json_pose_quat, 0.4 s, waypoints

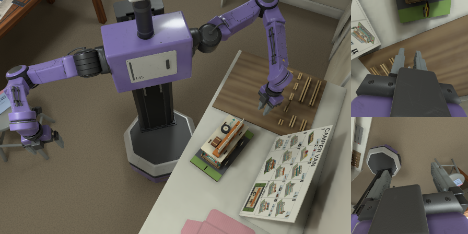R 329 -460 231, 0 0 -100, 0 -100 0, 94. L 326 442 123, 8 -12 -99, -96 -28 -4, 24. Base. Camera 918 -74 1298, -48 10 -87, 24 97 -3
{"right": {"position": [0.329, -0.460, 0.231], "rotation": [0.001, -1.000, -0.001, 0.000], "gripper": 0.094}, "left": {"position": [0.326, 0.442, 0.123], "rotation": [0.023, 0.798, -0.599, 0.068], "gripper": 0.024}, "base": [0.000, 0.000, 0.000]}

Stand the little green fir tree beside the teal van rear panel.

{"left": {"position": [0.321, 0.492, 0.129], "rotation": [0.002, 0.553, -0.833, 0.013]}}
